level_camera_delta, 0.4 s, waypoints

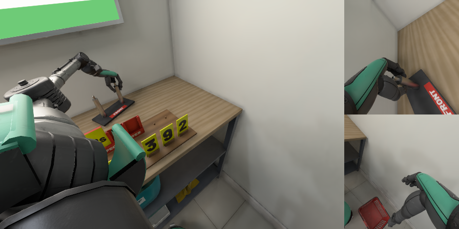R 339 92 -174, 0 100 0, 61 0 79, 96, tips 15 -12 123, 21 106 124, 4 106 125, -13 107 122, -28 104 102. L -360 363 682, -1 100 0, -57 0 -82, 16, tips 15 -32 124, 24 -64 125, 6 -62 125, -10 -43 56, -22 -41 51. Base. Head 48 36. Camera 479, -6 65 76, 100 10 0

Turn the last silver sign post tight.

R501500500500501500500 L500497501501506500486t502476491i498512496m500511495r500500500l500500500 B500500500 E499500
